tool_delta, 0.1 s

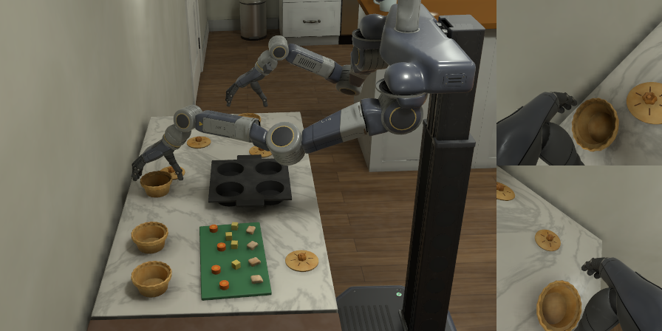R -35 918 2060, 0 100 0, -99 0 14, 96, tips 15 -19 119, 21 113 120, 4 114 122, -13 114 118, -28 111 97. L -299 953 1628, 0 100 0, 98 0 -20, 96, tips 15 19 120, 21 -112 120, 4 -114 121, -13 -114 118, -28 -111 98. Base. Camera 1021, -2 49 87, 100 3 0

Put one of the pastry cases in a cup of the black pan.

R500500500t500500500i500500499m500500499r500500500l500500501 L510486498500500496500t500500500i500500500m500500500r500500500l500500500
